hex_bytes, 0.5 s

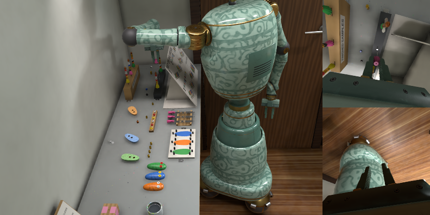R 577 1396 1809, -13 93 -35, 93 -1 -36, 30. L -133 886 1807, 0 100 -1, 99 0 -10, 16. Base. Camera 1866, -6 56 82, 99 11 0

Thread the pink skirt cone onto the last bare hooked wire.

800800800800800800B9F79B855828800800800FFF800800800
